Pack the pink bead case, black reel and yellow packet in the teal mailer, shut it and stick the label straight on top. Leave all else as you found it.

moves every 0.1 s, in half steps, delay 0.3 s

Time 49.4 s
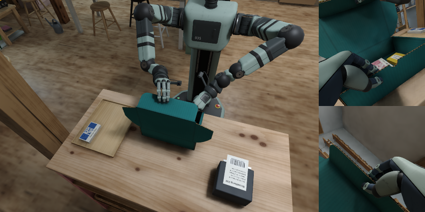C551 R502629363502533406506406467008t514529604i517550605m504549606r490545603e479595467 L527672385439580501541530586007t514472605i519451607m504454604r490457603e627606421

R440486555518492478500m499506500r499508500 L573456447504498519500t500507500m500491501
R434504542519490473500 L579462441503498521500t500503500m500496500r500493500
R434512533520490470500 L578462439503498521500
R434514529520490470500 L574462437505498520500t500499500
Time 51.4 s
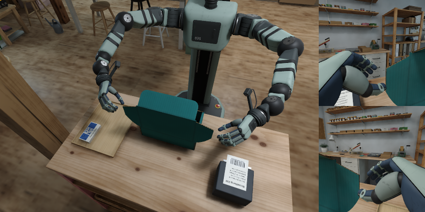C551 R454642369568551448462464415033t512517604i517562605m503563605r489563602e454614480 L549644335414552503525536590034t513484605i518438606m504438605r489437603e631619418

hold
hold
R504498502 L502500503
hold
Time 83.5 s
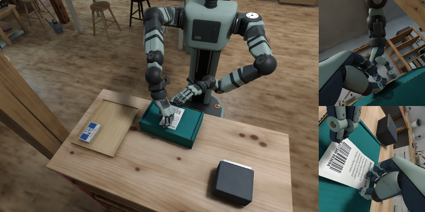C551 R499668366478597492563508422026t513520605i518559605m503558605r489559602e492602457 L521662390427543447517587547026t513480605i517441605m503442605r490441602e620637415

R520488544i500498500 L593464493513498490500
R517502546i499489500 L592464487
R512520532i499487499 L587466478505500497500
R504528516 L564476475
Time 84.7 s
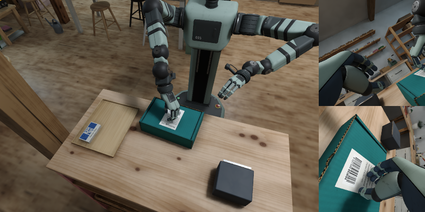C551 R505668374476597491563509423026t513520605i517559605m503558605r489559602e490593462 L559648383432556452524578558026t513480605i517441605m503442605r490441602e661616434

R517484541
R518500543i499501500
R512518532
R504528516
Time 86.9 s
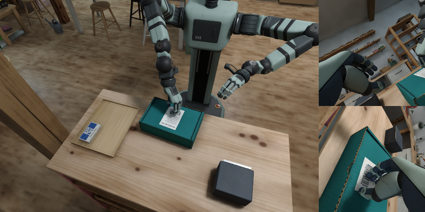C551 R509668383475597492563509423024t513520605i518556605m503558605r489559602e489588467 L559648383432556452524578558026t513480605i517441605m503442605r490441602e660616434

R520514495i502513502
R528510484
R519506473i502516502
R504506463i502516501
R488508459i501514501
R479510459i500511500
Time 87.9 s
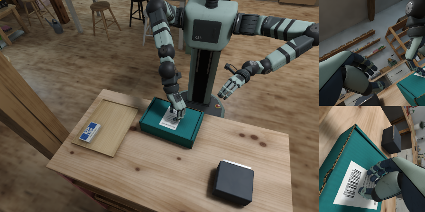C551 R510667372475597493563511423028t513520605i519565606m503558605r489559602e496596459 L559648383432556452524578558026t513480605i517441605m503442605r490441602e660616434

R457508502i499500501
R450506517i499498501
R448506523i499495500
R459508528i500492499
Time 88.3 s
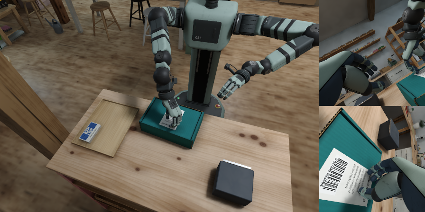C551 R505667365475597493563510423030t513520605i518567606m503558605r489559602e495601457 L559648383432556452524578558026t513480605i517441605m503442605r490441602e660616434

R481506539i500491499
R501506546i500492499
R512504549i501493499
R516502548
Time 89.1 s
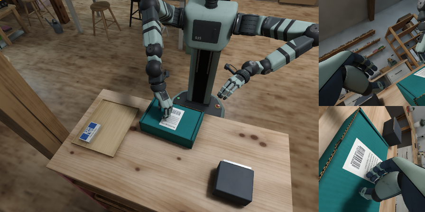C551 R499668380475596493563511423024t513520605i518556605m503558605r489559602e487589467 L559648383432556452524578558026t513480605i517441605m503442605r490441602e661616434

R504502516i500502500
Ri500502500
hold
Ri500502500
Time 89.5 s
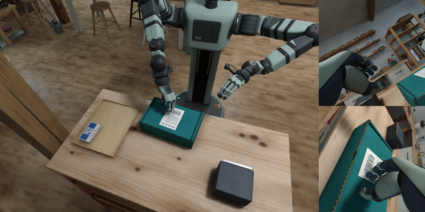C551 R502668387474596493563511423025t513520605i518557605m503558605r489559602e487585470 L559648383432556452524578558026t513480605i517441605m503442605r490441602e661616434

R498488504
R495464503
R480444514
R454440533
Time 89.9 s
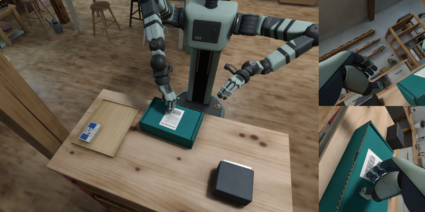C551 R502668387475597494563512423026t513520605i518559605m503558605r489559602e487585471 L559648383432556452524578558026t513480605i517441605m503442605r490441602e661616434

R431448549i500499500
R419460556
R415468558
R418472558
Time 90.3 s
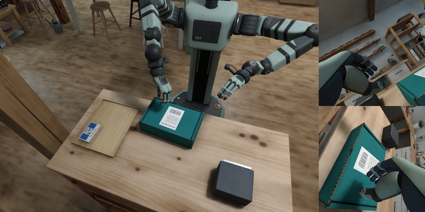C551 R494656393474596493563511423026t513520605i518559605m503558605r489559602e483579480 L559648383432556452524578558026t513480605i517441605m503442605r490441602e661616434

R430476551
R450482538
R469488522
R487494510
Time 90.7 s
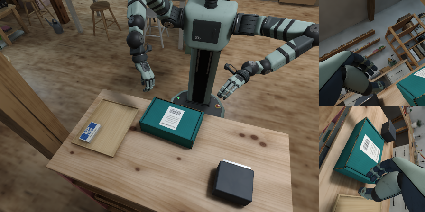C551 R476650405475597493563511423025t513520605i518558605m503558605r489559602e474575493 L559648383432556452524578558026t513480605i517441605m503442605r490441602e661616434

hold
hold
R501498502
hold
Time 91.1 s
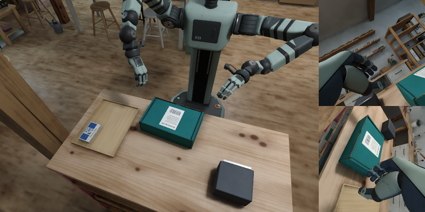C551 R472648408475597494563511423025t513520605i518558605m503558605r489559602e473575496 L559648383432556452524578558026t513480605i517441605m503442605r490441602e660616434

hold
hold
hold
hold
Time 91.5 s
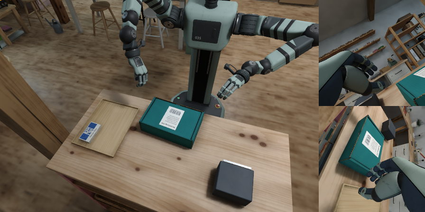C551 R472648408475596494563512423025t513520605i518558605m503558605r489559602e473575496 L559648383432556452524578558026t513480605i517441605m503442605r490441602e660616434

hold
hold
hold
hold
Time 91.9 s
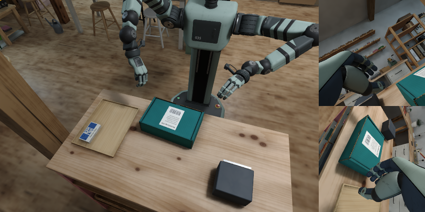C551 R472648408474596494563512423025t513520605i518558605m503558605r489559602e473575496 L559648383432556452524578558026t513480605i517441605m503442605r490441602e661616434

done
